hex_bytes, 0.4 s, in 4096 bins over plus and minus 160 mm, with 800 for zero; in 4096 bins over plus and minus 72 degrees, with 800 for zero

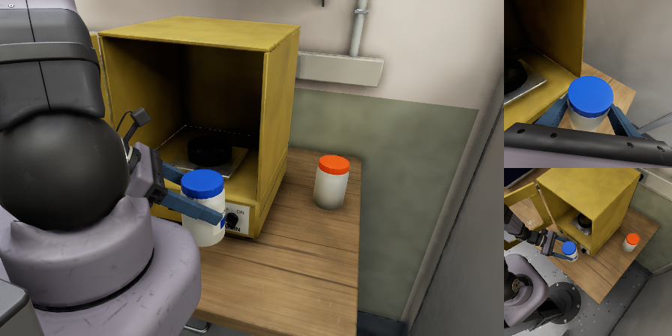R -67 393 556, 77 59 24, 29 1 -96, 81. Camera 551, 2 49 87, 100 -4 0

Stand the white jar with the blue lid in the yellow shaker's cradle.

88179175A83C7FE7D2698
